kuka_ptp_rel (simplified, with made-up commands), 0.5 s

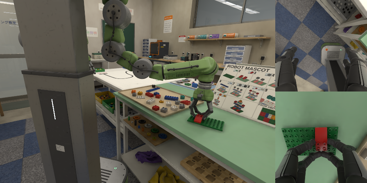R joints 85 -8 59 50 136 124 -19, 117 -633 29, 0 -1 -100, 33 94 -1, 25, tips 18 -20 146, 18 21 146, -18 5 141, -18 -5 141. L joints 6 -45 93 69 69 -159 154, 396 229 157, 0 0 -100, 0 -100 0, 126, tips 18 74 147, 18 -74 147, -18 -74 147, -18 74 147. Torso joints 662. Base. Camera -630 -495 369, 92 25 -30, 27 -96 1

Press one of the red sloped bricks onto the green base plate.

R: PTP_REL {A1 -0.03, A2 0.02, A3 -0.23, A4 0.05, A5 0.15, A6 -0.26, A7 0.19}
R: GRIP(33.8)
R: SET_thumb({thumb_x 0.0, thumb_y -32.4, thumb_z 11.9})
R: SET_index({index_x 0.0, index_y 42.9, index_z 19.1})
R: SET_middle({middle_x 0.0, middle_y 25.0, middle_z 12.0})
R: SET_ring({ring_x 0.0, ring_y -25.1, ring_z 12.1})
